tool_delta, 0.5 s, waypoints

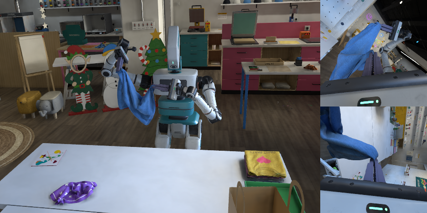R -294 459 1906, -10 55 -83, -28 -81 -51, 4. L -62 570 1885, -91 -6 41, 27 -84 47, 3. Base. Camera 1725, -1 35 94, 100 4 0

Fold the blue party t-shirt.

R486471512504508495497 L509515493518488532501 B500500500
